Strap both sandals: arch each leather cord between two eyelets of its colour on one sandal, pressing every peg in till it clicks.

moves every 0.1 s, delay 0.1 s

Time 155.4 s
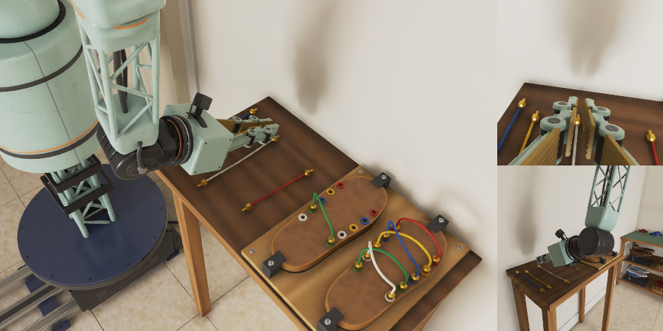C549 R508677428569545557564500423009e463523363

hold
R501506501
R502512502500499501500
R503516502
R502514501
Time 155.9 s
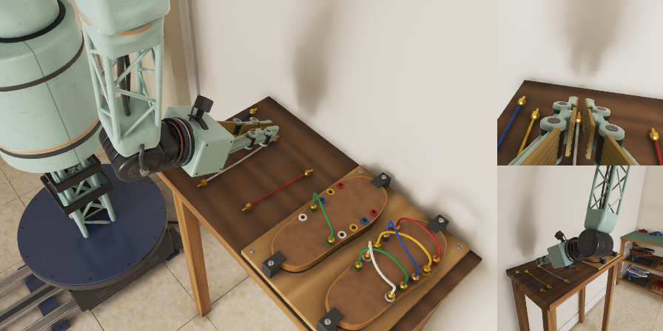C549 R508680429568545557564500423009e465526363

R501511500
R500508500
R500505500
hold
hold
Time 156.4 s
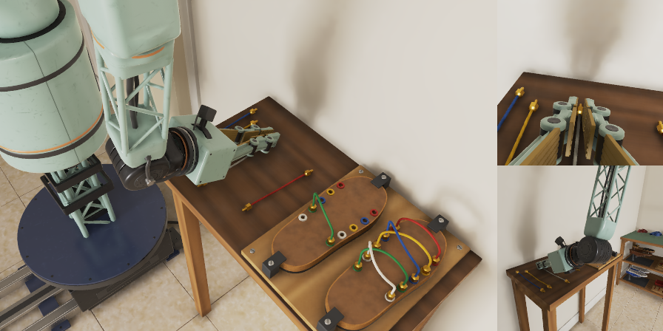C549 R509685429568545558565500424009e467531361

R500501500499500500495
R500502500499500500495
R500502500500500501495
R500502499500500501500
hold
hold
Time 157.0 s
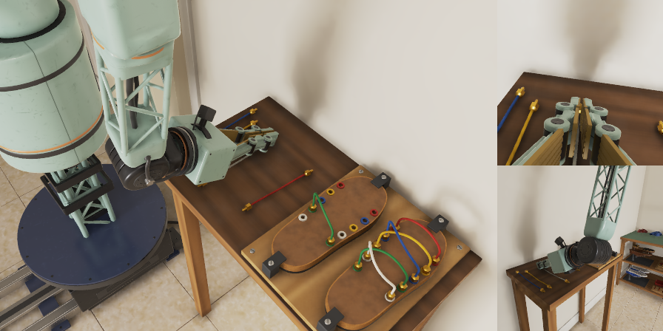C549 R508685430568545558565501424003e467531361

hold
R501501500
hold
hold
R500492500
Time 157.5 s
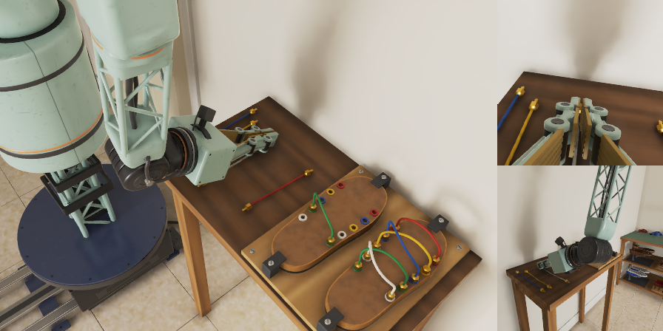C549 R508685429568545558565500424003e466531361

R500482499
R499469497498501501500
R498463496497501502500
R498463497495502506500
R500468497494503509500
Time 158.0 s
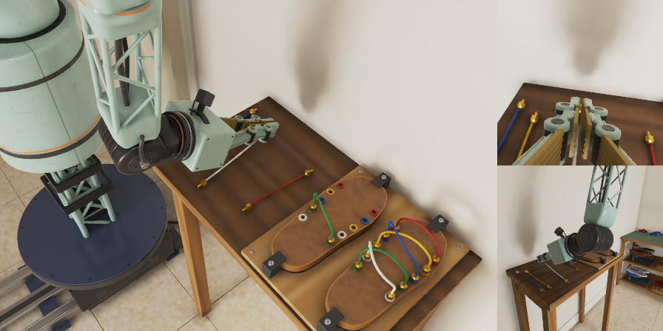C549 R508674428568548556564499423003e462517366

R502472498493504511500
R501473498493505512500
R501474499493506513500
R501472499492508512500
R501472498491509511500
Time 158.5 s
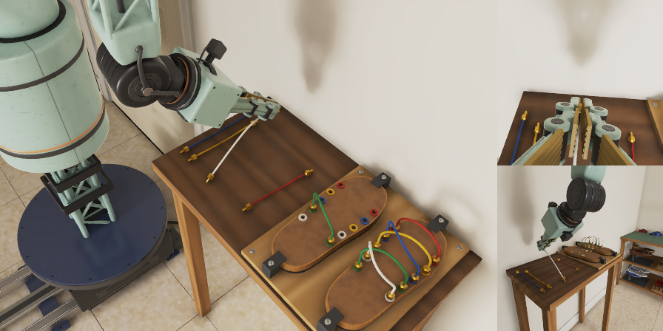C549 R508659427561566544557502418003e456486390

R501470498490509510500
R501468497490510509500
R502466497490512508500
R503465495490514507500
R504465494490515507500
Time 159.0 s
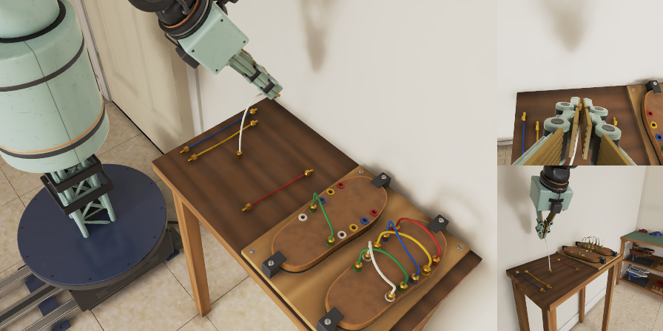C549 R508645426555580525544498410003e443460422

R505465492491517506500
R508467490492518505500
R511471488493518504500
R514476486495519504500
R517481484498519504500
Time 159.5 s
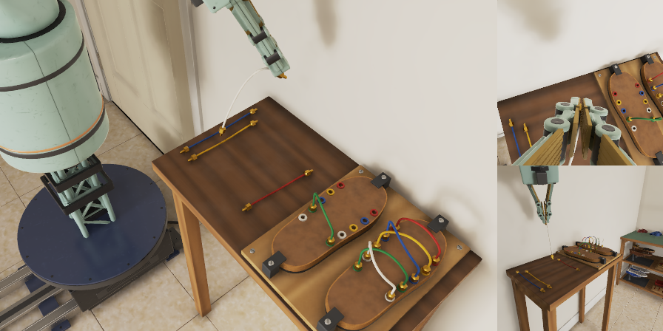C549 R512626421549587495514487402003e428445448

R521486482500519504500
R523492479501519505500
R523497479501519505500
R521501478501519505500
R519504479501518505500
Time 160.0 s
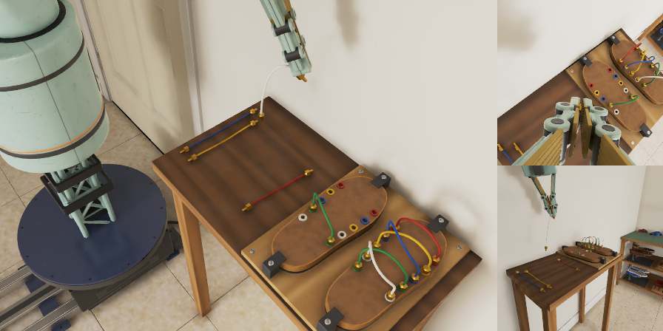C549 R520622414538591482485487402003e432445453

R516508481502518505500
R513513482503518505500
R510516484504518505500
R509518486504518506500
R507520488505517506500
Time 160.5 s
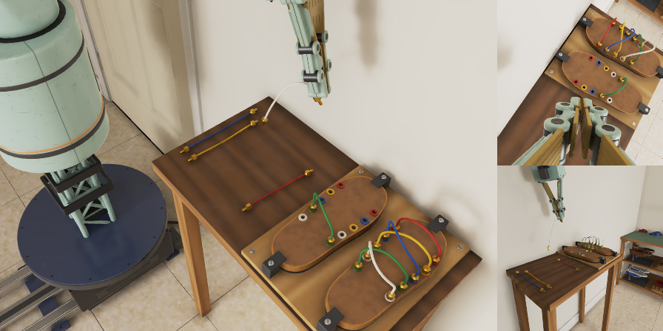C549 R529627403520595477453489413003e445452449

R506521489505517506500
R505520488505517505500
R505519489505517505500
R504519488506516506500
R505520487507516506500
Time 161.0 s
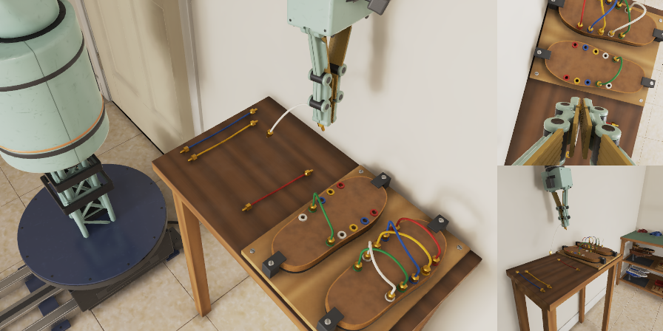C549 R532637397503599483429491430003e460463441

R506522484508515507500
R507525480509514507500
R510529473511509507500
R511531466513505507500
R512531462515502506500
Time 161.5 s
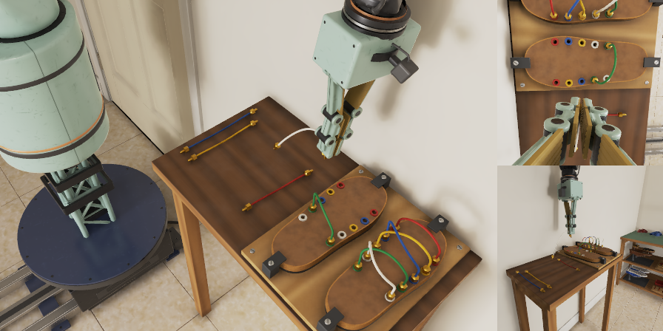C549 R535649388487599500415489448003e474479425

R512528462517501505500
R511524465517500503500
R510522467516499502500
R508520471512499501500
R508519473508499500500
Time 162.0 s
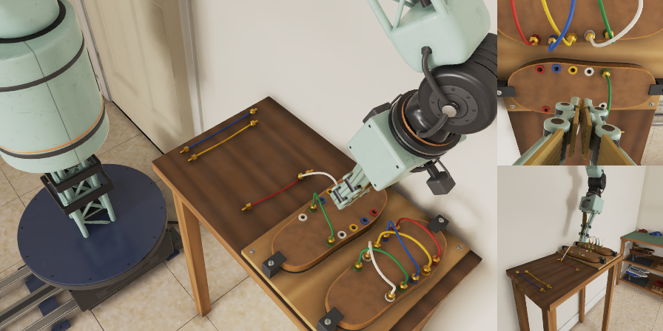C549 R541662370478593529415496448003e485508398

R506517479504500499500
R504513484
R502508492
R502503497
hold
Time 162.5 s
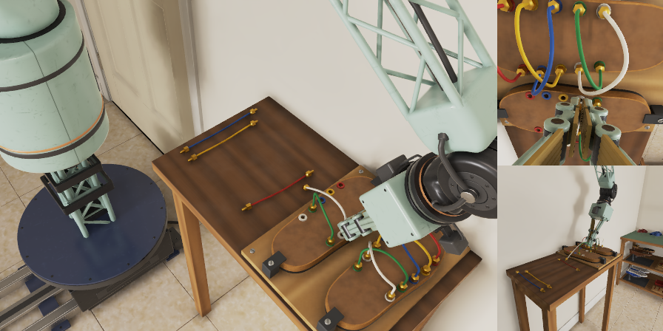C549 R543670360477590537415500447003e488523388

hold
hold
hold
R499501500
R499503501
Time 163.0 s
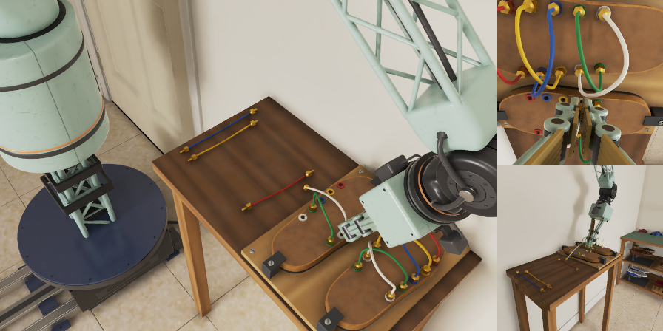C549 R543670360478591536415500447003e488523388

R500505501
R500506500
R500506499
R500505500
R500506500
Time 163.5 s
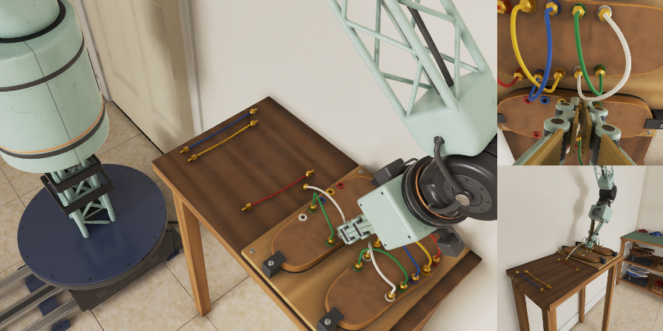C549 R543672360478591536415500447003e488524388

R500508501
R499510501
R499511502
R498514502
R498515503
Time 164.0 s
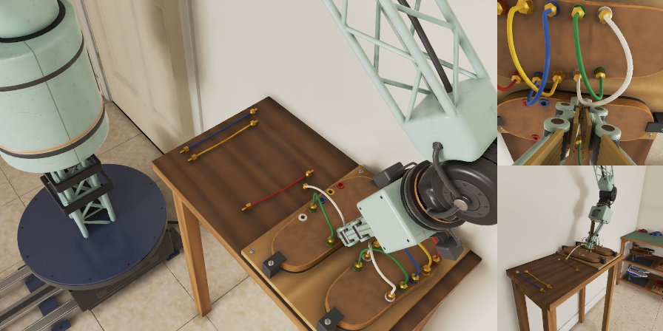C549 R543674360478591536415500447003e489525387

hold
R498512502
hold
hold
R499506501
R500500501
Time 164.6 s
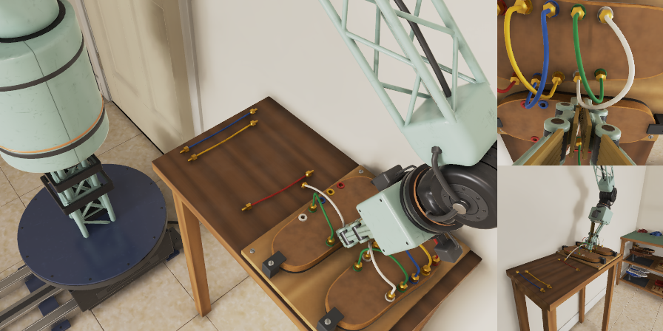C549 R543675360477590536415500447003e489526387

R500498500
R500497500
hold
hold
hold
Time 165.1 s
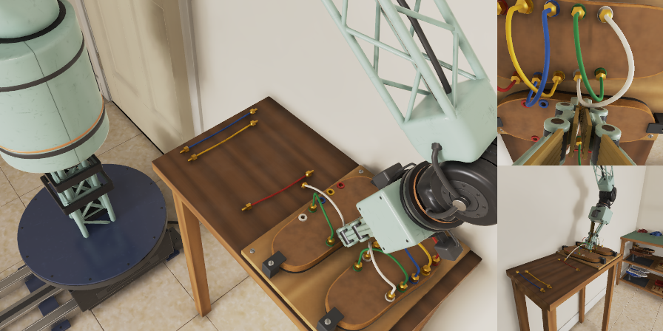C549 R543674360478591536415500447003e489525387

hold
hold
R500500500
R500501500501500500507
R500501500
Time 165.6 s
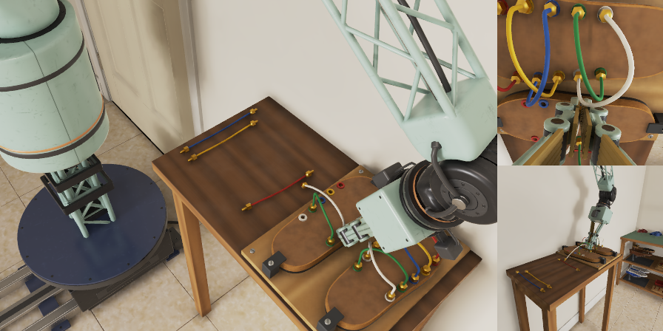C549 R543674360478591535415500447003e489525388

hold
hold
R500500500
R501493498
R502484497499500500513
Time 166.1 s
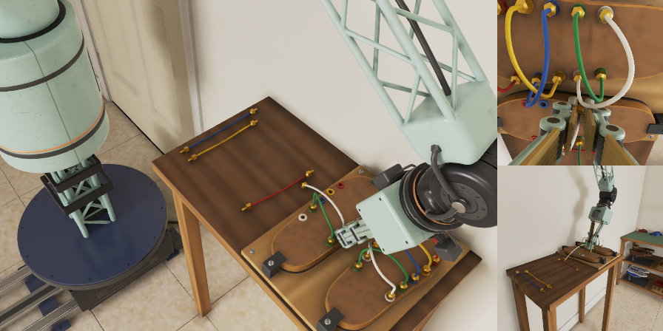C549 R543674360478591536415500447010e489526387

R500472502497502499500
R496465510496503498500
R492458518494504496500
R489459525492505496500
R485470534490506495500
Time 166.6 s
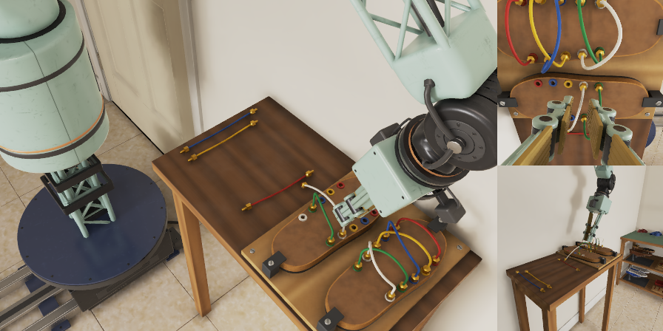C549 R542659364483594531413500451023e483510393

R482487540489507495500
R481510540490507496500
R484526537491506497500
R486535532493504497500
R488534528494504498500
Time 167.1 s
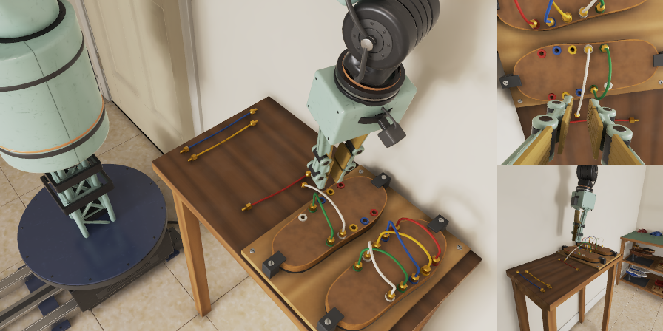C549 R534658382494599515408500461023e474486412

R490529522495503498500
R493526517497502499500
R495520511
R498515506
R499508502500500500500
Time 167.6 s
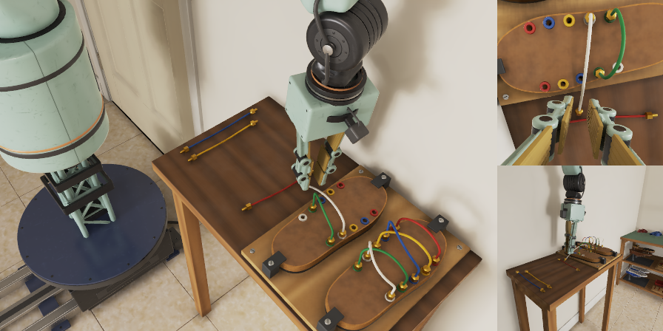C549 R529674393497600508406500466023e479488417

hold
hold
hold
R499504502502501501500
R499508503504501501487
R498513504504501502500
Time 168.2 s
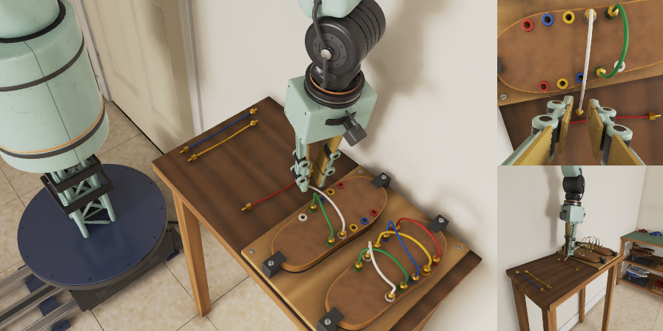C549 R529675393497600508406500466023e480489416

R498513503504501501500
R499511503
R499508501501501500500
R500505501
hold
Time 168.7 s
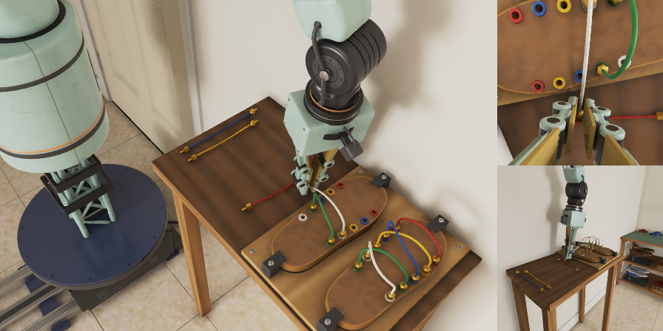C549 R528681395495599514405500468010e483494413

hold
R500499500500500500490
hold
hold
hold
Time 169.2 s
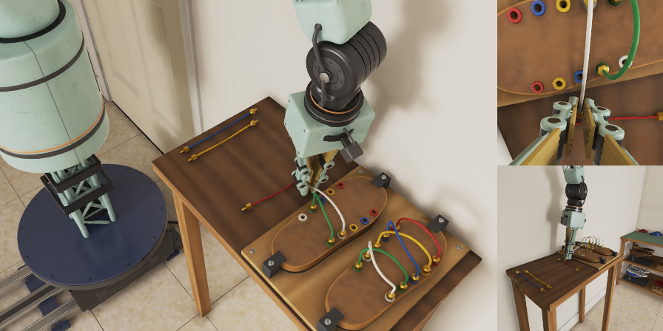C549 R528681395495599514405500468006e483494413

hold
hold
R500493498
R501486496499499499500
R502481496496496497500
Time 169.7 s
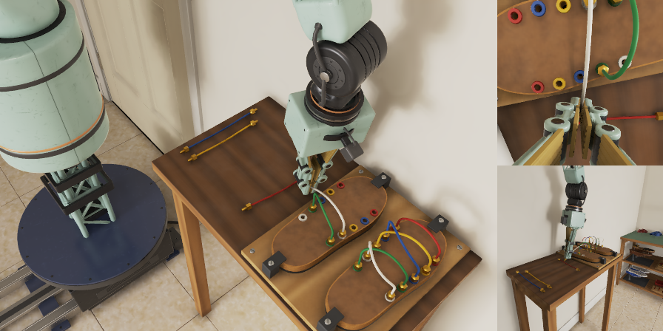C549 R528681395495599514405500468002e482494413

R502483496494492496500
R501485497492488495500
R501487498491486494500
R501488499490486493500
R501488499490486493500
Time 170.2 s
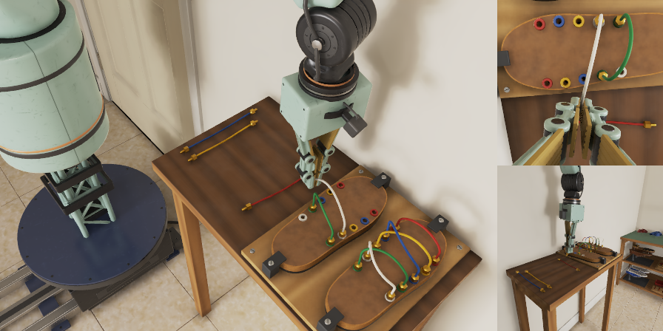C549 R529673393501600505410503456002e477485419

R500487498491486493500
R500486497492486493500
R500485496492486493500
R499487495492486492500
R498488494492486492500
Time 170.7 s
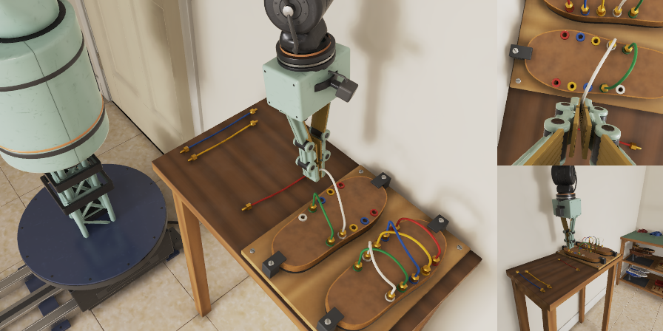C549 R529666392515598491425505434002e471476425

R496489493493485492500
R494491491492486492500
R491493489492486492500
R489496486492486491500
R487498484493486490500
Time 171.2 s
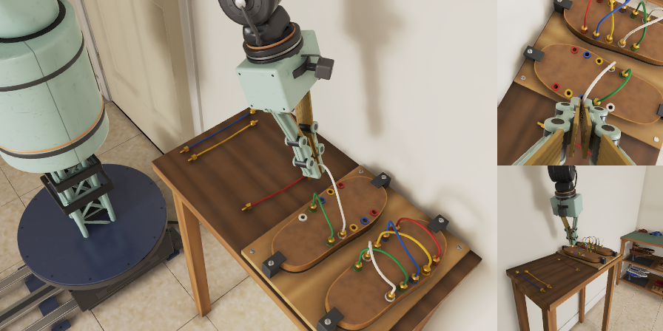C549 R527660387534593482448503415002e464471423

R485501484494487489500
R484504483495487489500
R486506484496488489500
R489508485497490489500
R496512486498494492500
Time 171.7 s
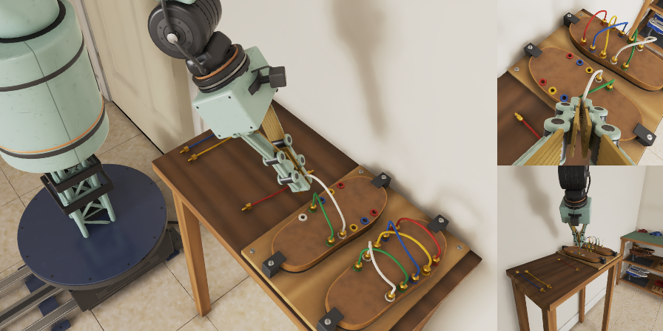C549 R520661380552584483468500405002e457475407

R503516488
R509516492499500499500
R509511496
R506505499
hold
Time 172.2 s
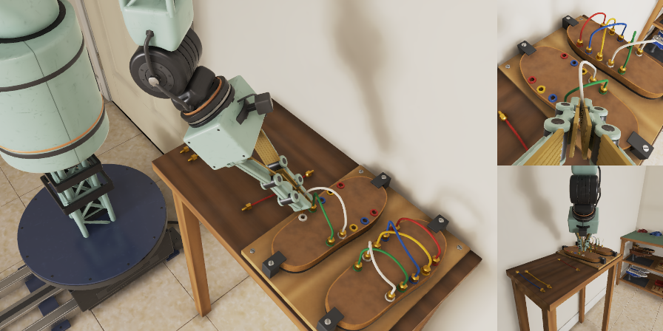C549 R521668374561578484475500403002e460484396

R500500500
hold
hold
hold
R500503500
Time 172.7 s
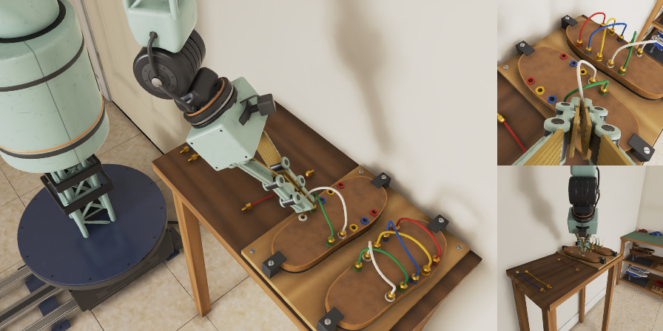C549 R521668374561578484474500403002e461485396

R499507501
R499508501
R500506500
R500505500
R500506500
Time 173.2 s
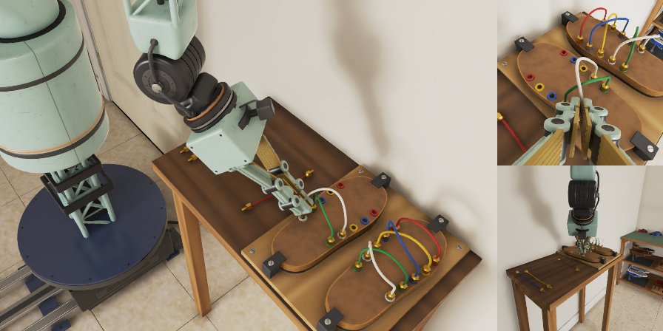C549 R521671374561578484474500403002e462487395

R500506500
R500507500
R500508500
R501511500
R503513499
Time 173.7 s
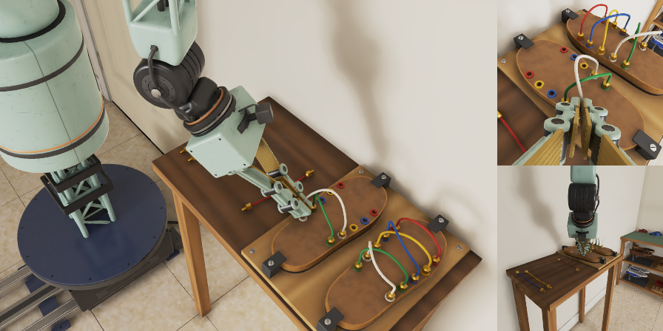C549 R521673374561577484474500403002e463489393

R503513499
R503513499
hold
hold
R501506500
R500500500
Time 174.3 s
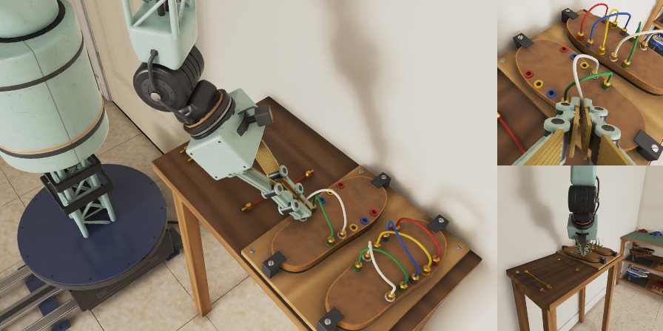C549 R521674374562577484475500403002e464491392

R499498500
R499497500
hold
hold
hold
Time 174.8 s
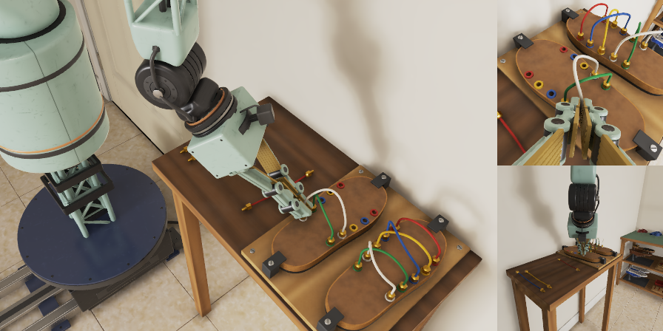C549 R521673374561578484474500403002e463489394

hold
R499501500
R499502500500500500510
R499502500500500500507
hold
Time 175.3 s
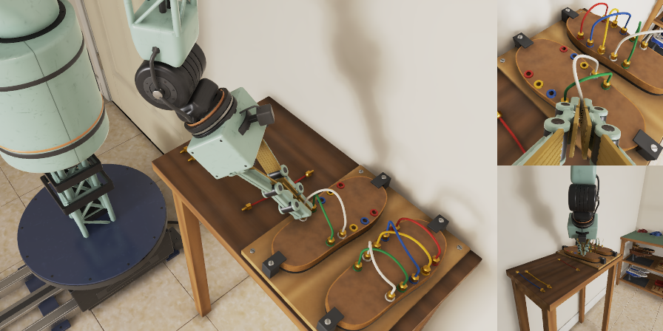C549 R521673374561578484474500403002e464490393

hold
R499499501
R495495504500499500500
R490490508500497499500
R487490516499493497500
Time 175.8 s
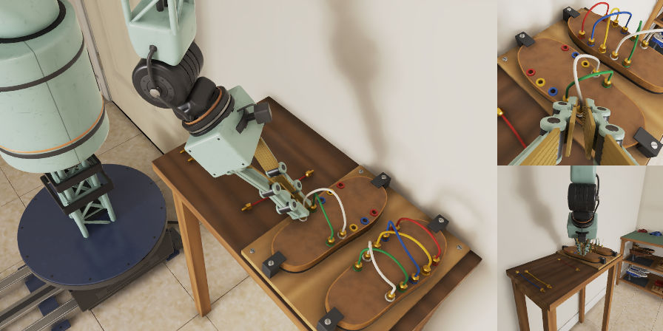C549 R519672375561578484475500403009e463489393

R485493525499489495500
R484496534500485494500
R483497538501483493500
R484499540501482492500
R484500539502481492500
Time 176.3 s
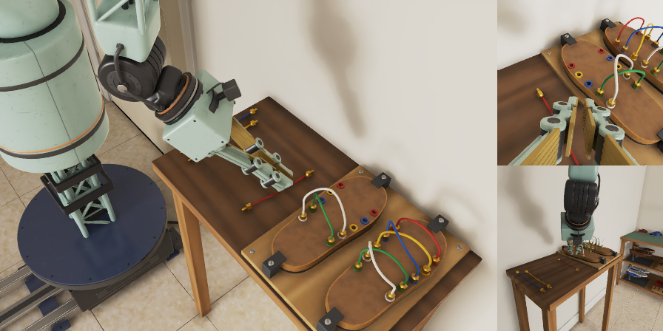C549 R512669390569572497497499400009e459490389

R485501539502481492500
R485501539503481492500
R486501539504480492500
R486501538505480492500
R485501539505480492500
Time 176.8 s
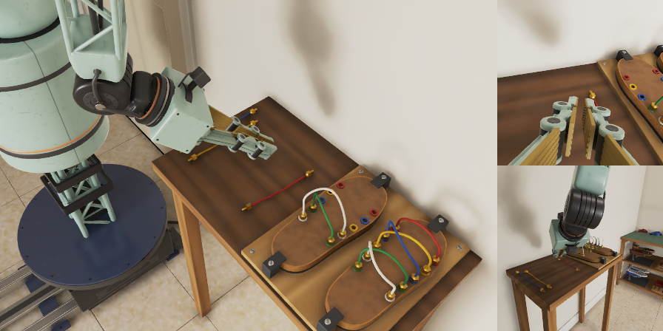C549 R505669408575564518524498403009e456499376

R486502539505481493500
R486503539505481493500
R487504538505481493500
R488505536506482494500
R489506534506483495500
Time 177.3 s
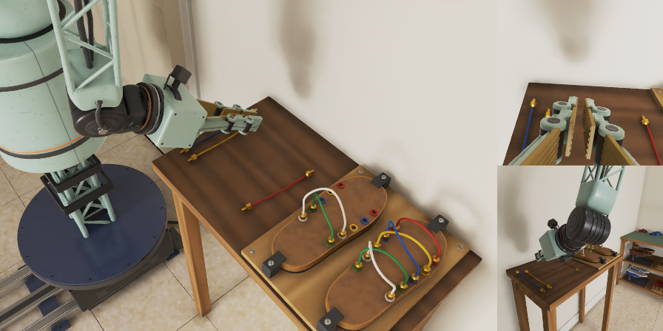C549 R498670430572552547555499417009e455511366

R493510527504486496500
R496515521503490497500
R500516513
R502514507
R501508503
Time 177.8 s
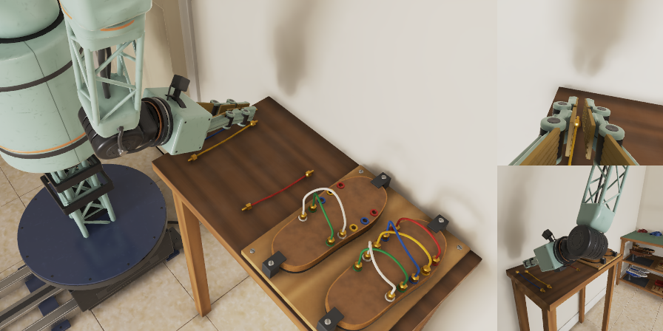C549 R496676441565545561568500427009e462524361

hold
hold
hold
R502507501500499500500
R503513502500498500500
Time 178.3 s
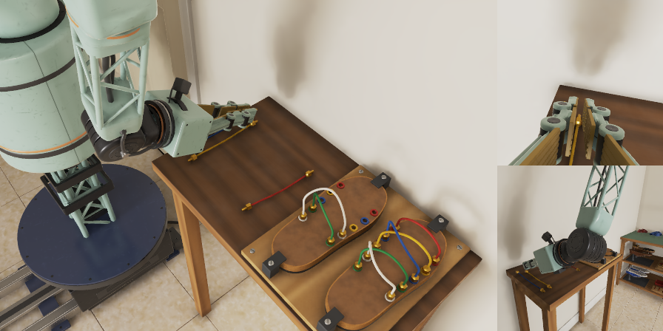C549 R496678441565545561569500427009e463527361

R503516502
R501514501500499501500
R501511501
R501509500
hold
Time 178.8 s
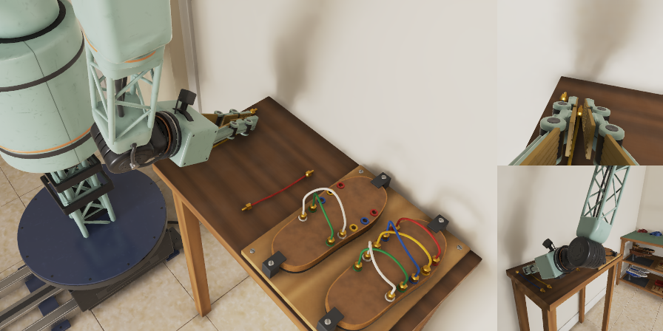C549 R497684442563545563570500429009e466534360

R500502500500500500491
hold
R500502500
hold
hold
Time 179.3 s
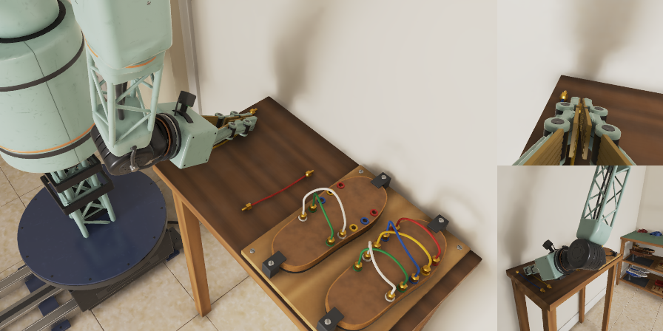C549 R497685442564545563570500429002e467535359

hold
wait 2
R500493500
R501483499499500501500
R501472498497500503500
R503466496496500506500
